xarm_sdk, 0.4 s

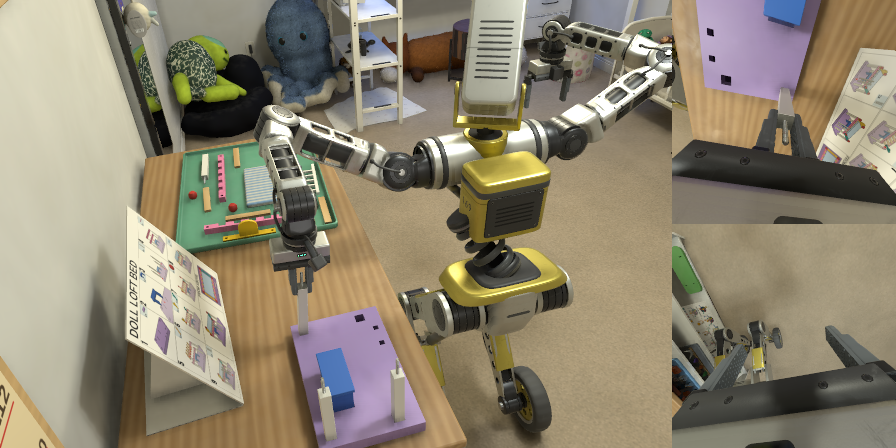R 320 -338 221, 0 0 -100, 0 -100 0, 110. L -182 503 167, 3 8 -100, 0 100 8, 19. Base. Camera -983 568 913, 79 -15 -60, -24 -97 -8
right.set_servo_cartesian([319.9, -338.4, 220.6, 180.0, -0.1, -0.1])
right.set_gripper_position(850)
left.set_servo_cartesian([-182.0, 503.4, 167.0, 175.6, 1.8, 179.9])
left.set_gripper_position(145)
base.move(0.0, 0.0, 0.0)

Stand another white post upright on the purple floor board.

right.set_servo_cartesian([320.3, -338.3, 220.5, 180.0, 0.0, -0.1])
left.set_servo_cartesian([-172.5, 513.2, 164.4, 179.6, -2.2, 179.9])
left.set_gripper_position(76)
base.move(0.1, 0.0, 0.0)
